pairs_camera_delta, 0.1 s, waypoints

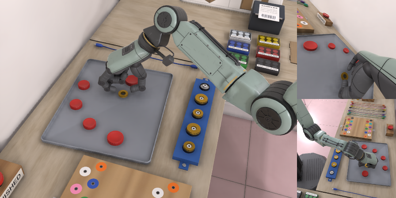R -76 -22 982, -5 72 69, -100 0 -8, 22, tips 22 27 128, 22 85 130, 8 53 89, -13 48 79. Camera 681, 5 -72 -69

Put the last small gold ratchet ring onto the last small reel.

position x=+1 y=+5 z=+4 rotation rx=+0.1 ry=-0.5 rz=-0.4 grip=-6 thumb thumb_x=+0 thumb_y=+5 thumb_z=+0 index index_x=+1 index_y=-5 index_z=+0 middle middle_x=+0 middle_y=+0 middle_z=+0 ring ring_x=+0 ring_y=+0 ring_z=+0
